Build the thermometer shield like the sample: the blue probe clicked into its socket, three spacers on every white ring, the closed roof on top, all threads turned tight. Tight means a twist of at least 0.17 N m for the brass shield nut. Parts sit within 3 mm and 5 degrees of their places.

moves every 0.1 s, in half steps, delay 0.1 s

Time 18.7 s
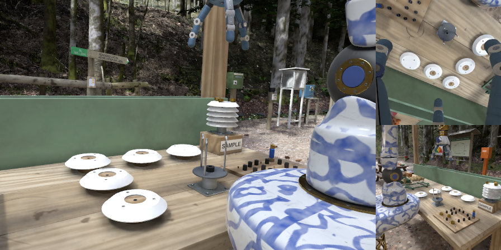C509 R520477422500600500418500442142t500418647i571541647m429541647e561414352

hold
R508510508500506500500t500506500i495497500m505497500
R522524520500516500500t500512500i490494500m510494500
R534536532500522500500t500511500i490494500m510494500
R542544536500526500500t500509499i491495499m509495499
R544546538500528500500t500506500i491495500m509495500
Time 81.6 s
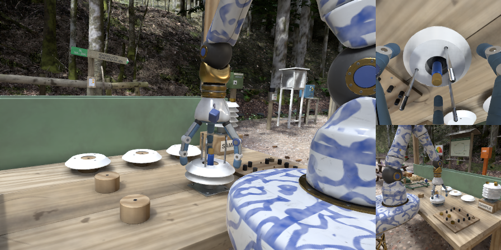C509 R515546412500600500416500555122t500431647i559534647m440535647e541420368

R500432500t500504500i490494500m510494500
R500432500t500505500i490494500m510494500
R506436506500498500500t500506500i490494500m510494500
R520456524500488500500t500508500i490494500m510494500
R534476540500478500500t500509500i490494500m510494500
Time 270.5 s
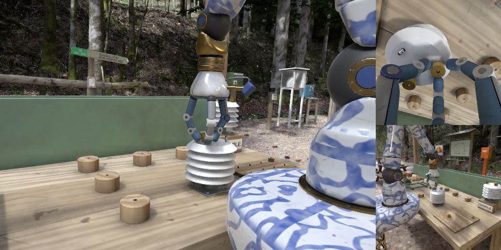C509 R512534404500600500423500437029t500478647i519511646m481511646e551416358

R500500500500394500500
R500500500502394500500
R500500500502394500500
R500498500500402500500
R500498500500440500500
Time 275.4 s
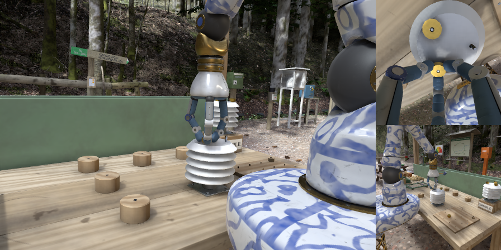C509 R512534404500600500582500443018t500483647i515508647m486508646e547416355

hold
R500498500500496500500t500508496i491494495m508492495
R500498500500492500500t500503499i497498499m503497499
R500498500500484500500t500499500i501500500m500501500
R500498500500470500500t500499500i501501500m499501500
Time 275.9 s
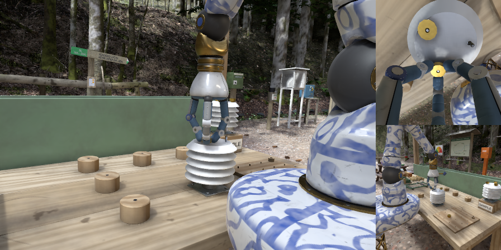C509 R512534404500600500581500441019t500483647i515509647m485508646e547416355

R500498500500440500500t500498500i502501500m499501500
R500498500500410500500m498501499
R500500500500398500500t500497499i503501499m497502499
R500500500500396500500
R500500500500394500500t500498500i502501500
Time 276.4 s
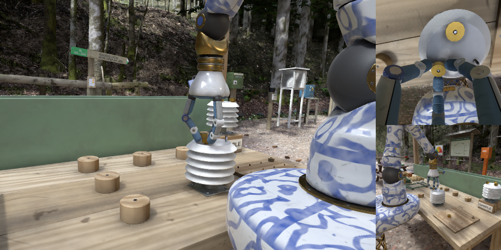C509 R512534404500600500600500500025t500480647i518510647m483510646e548416356

R500500500500392500500m499501501
R500500500500394500500
R502500500500396500500
R502498500500394500500
R500498500500392500500
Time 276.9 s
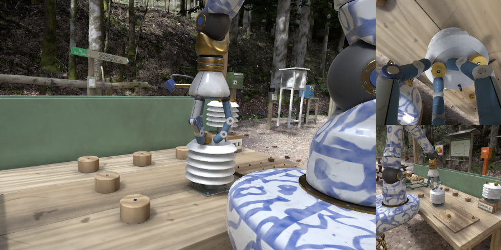C509 R512534404500600500553500585029t500478647i520511647m481511647e549416357

R500500500500392498500
R500500500500394498500
R500500500498394500500
R500500500498394500500
R500500500500394500500
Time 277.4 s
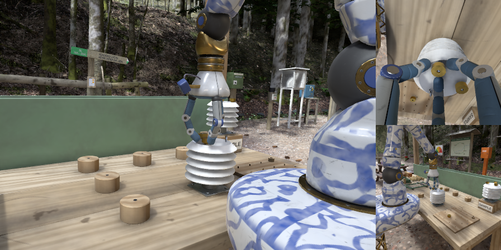C509 R512534404500600500456500590029t500478647i520511647m481512647e550416357

R500500500500394500500
R500500500500394500500
R500500500500394500500
R500500500500394500500
R500500500500394500500
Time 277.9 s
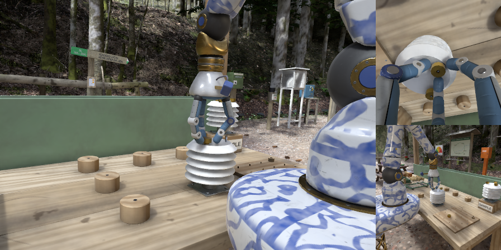C509 R512534404500600500401500511029t500478647i520511647m481512647e550416358

R500500500500394500500
R500498500502394500500
R500498500502394500500
R500500500500394500500
R500500500500394500500
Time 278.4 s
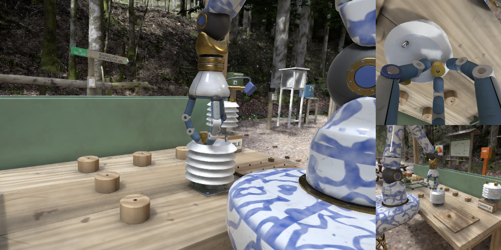C509 R512534404500600500446500416029t500478647i520511647m481512647e551416359

R500500500500394500500
R500500500500394500500
R500500500500400500500
R502500500500438500500
hold
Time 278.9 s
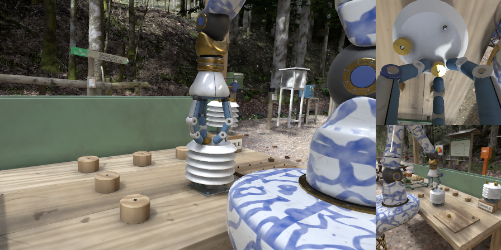C509 R512534404500600500531500405029t500478647i520511647m481512647e551416359

hold
R500498500502500500500
hold
R500500500500500500500
hold
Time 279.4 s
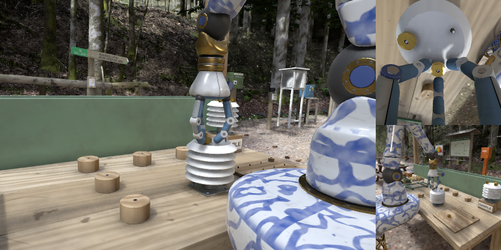C509 R512534404500600500540500408029t500478647i520511647m481512647e552416359

Rt500503500i497498500m502498500
Rt500505500i495497500m504497500
Rt500505500i495497500m504497500
Ri495497500m505497500
Rt500500499i499499500m505498500
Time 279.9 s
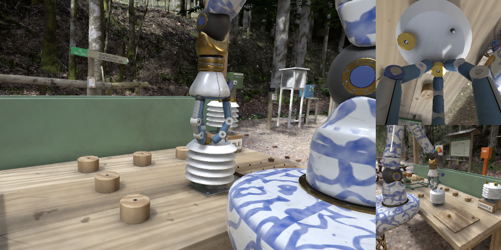C509 R512534404500600500540500408022t500481647i516509647m484509647e552416359

Rt500503499i496498498m503499499
Rt500508497i491495495m508496496
Rt500510496i488494494m509495494
R500500500500508500500i489494494
R500498500500546500500
R500498500500586500500m509494495e492500494
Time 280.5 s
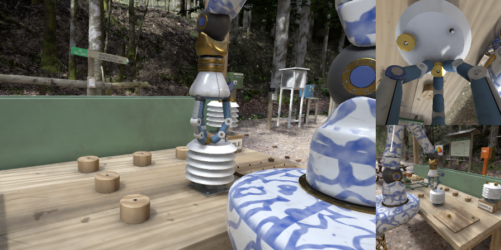C509 R512534404500600500533500405018t500483646i515508647m485509646e552416359

R500498500500604500500m510493495
R498498500500608500500t500509496i488494494m511492494
R500498500500608500500t500511495i486494493m512491493
R500498500500608500500i485493492m513491492
R500498500500610500500
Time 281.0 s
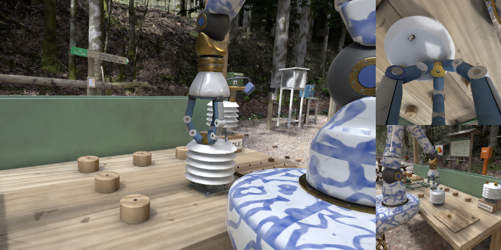C509 R512534404500600500440500420018t500483646i515508647m485509646e550416358

R500498500500610500500
R500498500500608500500i485494492
R500498500500608502500
R500498500500608502500
R500498500500610500500
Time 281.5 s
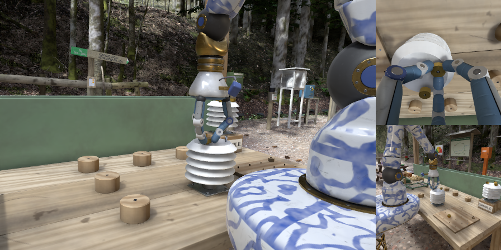C509 R512534404500600500401500511018t500483646i514508646m485509646e550416358

R500498500500608500500
R500498500500608500500
R502498500500610500500
R502498500500610500500
R502498500500608502500
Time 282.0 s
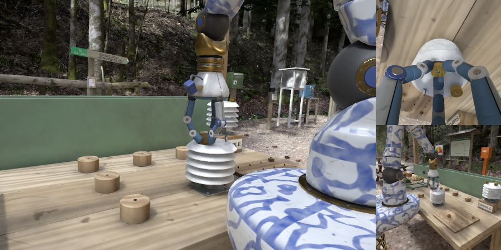C509 R512534404501600500458500591018t500483646i515508646m486509646e549416357

R500498500500608502500m512490492
R502498500500610500500
R502498500500608500500
R502498500500608500500
R502496498500608500500
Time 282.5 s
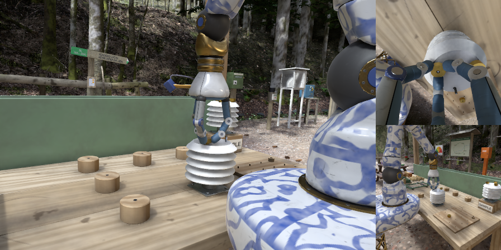C509 R512534404500600500556500583018t500483646i515508646m485508646e549416357

R500496498500608500500
R500498498500608500500
R502498500500608500500
R500496498500610500500
R500496498500608500500e494500490
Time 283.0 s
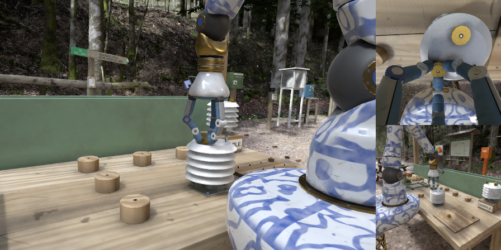C509 R512534404500600500600500495018t500483646i514508646m485508646e548416356

R500498498500602500500
R500498498500562500500i485495492
R500496500500522500500
hold
hold
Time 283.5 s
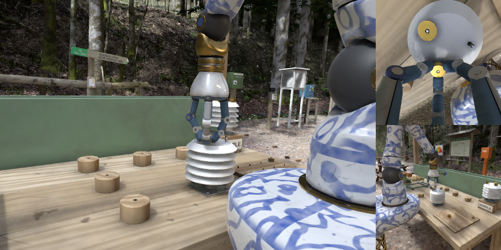C509 R512534404500600500580500440018t500483646i514508646m485508646e547416355

R500496498500496500500t500508497i489496495m510493495
R500496498500492500500t500503499i496498498m503497498
R500498498500484500500t500499500i501500500m499500500
R500498498500472500500i501501500m499501500
R500498500500442500500t500499500i501501500m499501500
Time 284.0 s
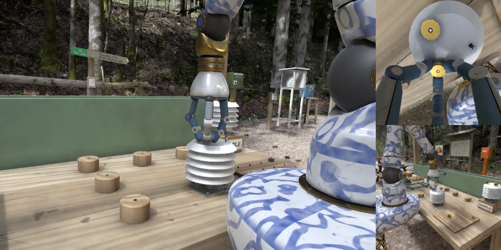C509 R512534404500600500585500447021t500481647i516509647m484508646e547416355

R500498500500412500500t500498499i502501499m498502499
R500500500500400500500t500497499i503501499m498502499
R500500500500400500500i502501500
R500500500500398500500t500499500i502501500m499501500
R500498500500398500500m499500501
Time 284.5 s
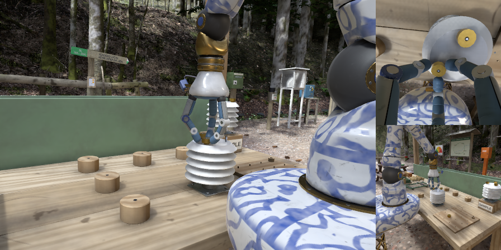C509 R512534404500600500596500528027t500478646i518511646m482511646e548416356

R500498500500398500500m499500501
R500500500500398500500t500499500
R500500500500400500500
R500500500500398500500
R502500500500398500500
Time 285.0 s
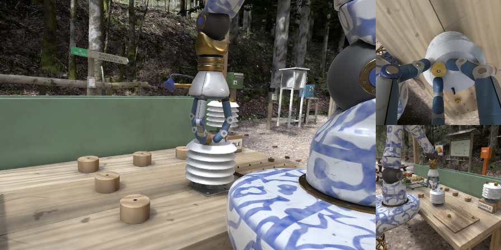C509 R512534404500600500531500595029t500477646i519511646m480511647e549416357

R500500500500398500500
R500500500500398500500
R500500500500398500500
R500500500500400500500
R500500500500398498500
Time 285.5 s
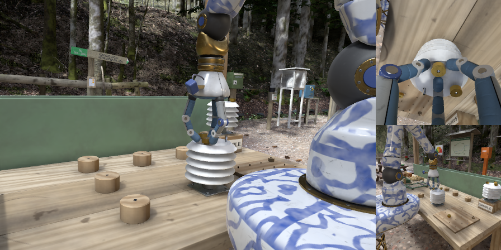C509 R512534404500600500439500579029t500477646i519511646m480511647e550416357

R500500500500398498500
R500500500500398500500
R500498500500398500500
R500498500500398500500
R500500500500398500500
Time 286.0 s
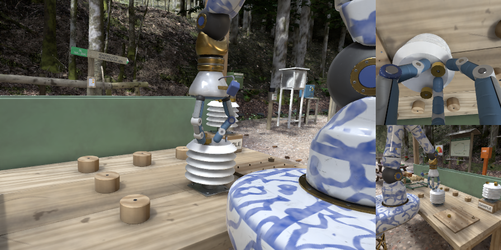C509 R512534404500600500400500495029t500477646i519511646m480511647e550416358

R500500500500396500500
R500500500500398500500
R500500500500398500500
R500500500500400500500
R500500500500406500500
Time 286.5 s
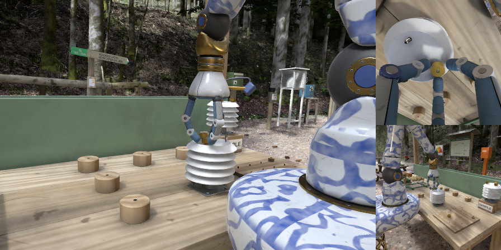C509 R512534404500600500448500415029t500477646i519511646m480511647e551416359

R500500500500442500500
R500498500500478500500
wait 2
Rt500502500i498499500m502499500
Rt500504500i496498500m504498500
Rm504498500
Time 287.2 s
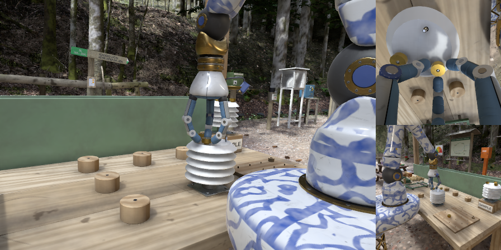C509 R512534404500600500482500402028t500478646i519511646m481511647e551416359

Rt500504500i496498500m504498500
Rt500504500i496498500m505498500
Rt500499500i500499500m501500500
Rt500502499i496497498m505497498
Rt500506497i492495495m509495495
R502500500500508500500t500508497i491495495m510494495
R502500500500544500500
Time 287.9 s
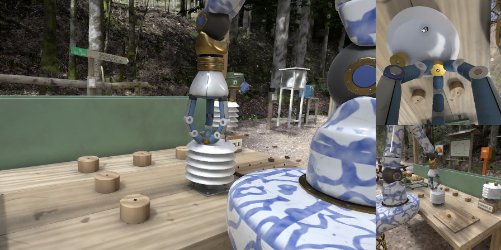C509 R512534404500600500481500402019t500482646i515509646m485508647e551416359

R500500500500582500500
R500500500500600500500
R502500500500602500500m508494495
R502500500500602500500
R502500500500602500500e492502494
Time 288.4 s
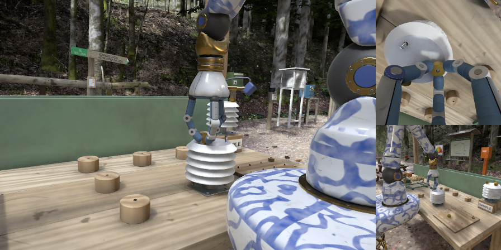C509 R512534404500600500422500438018t500482646i514509646m486509647e551416359

R502500500500604500500
R500498500500604500500
R500498500500602500500
R500500500500602500500
R502500500500604500500
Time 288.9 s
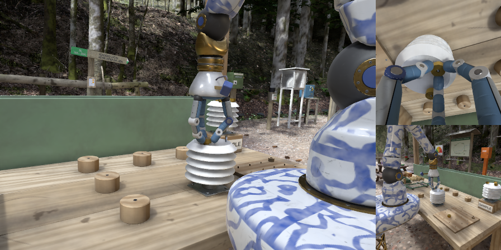C509 R512534404500600500405500530018t500483646i514509646m485509646e550416358

R502498498500604500500
R500498498500602502500
R500498498500604502500
R500498498500602500500m508492495
R500500500500602500500
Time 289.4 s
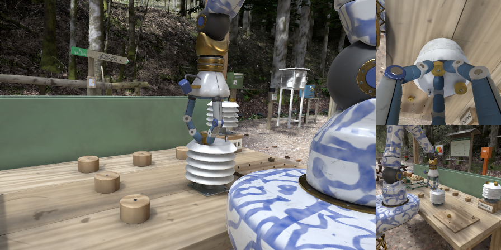C509 R512534404500600500472500596018t500483646i514509646m485509646e549416357

R500498500500604500500
R500498498500604502500
R500498498500604502500
R500498500500602500500
R498498500500604500500
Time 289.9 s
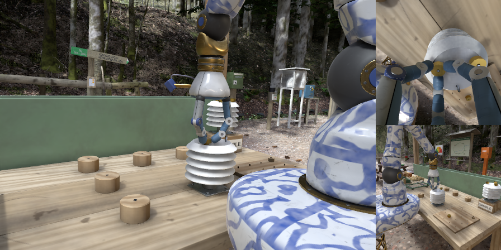C509 R512534404500600500564500577018t500483646i514509646m485508646e549416357

R500498500500604500500
R500498500500602500500
R500498502500596500500
R500498502502560500500t500506497i489498496m507495497
hold
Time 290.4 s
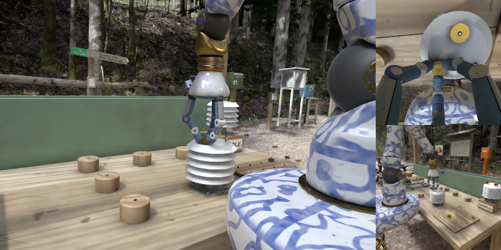C509 R512534404500600499600500492018t500483646i517506646m486508646e548416356

R500500500500504500500i489502497m507492496
hold
Rm507490495
Ri489503496
hold
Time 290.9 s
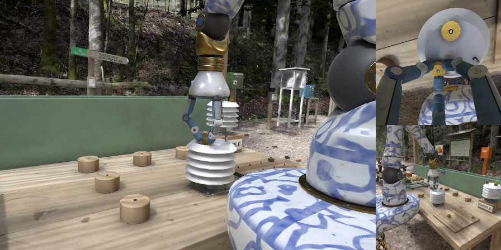C509 R512534404500600500598500482018t500483646i516505646m486509646e548416356

R500500498
hold
R500502498
hold
hold
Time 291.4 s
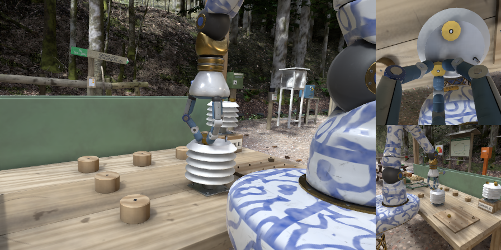C509 R512534404500600500598500483018t500483646i516506646m486509646e548416356

R500500498500496500500t500504498i491502497m505493497
R500500498500492500500t500501499i497501499m502497499
R500500498500486500500t500499500i501500500m499500500
R500502498500472500500t500499500i501501500m499501500
R502504500500440500500t500498500i501501500m498501500
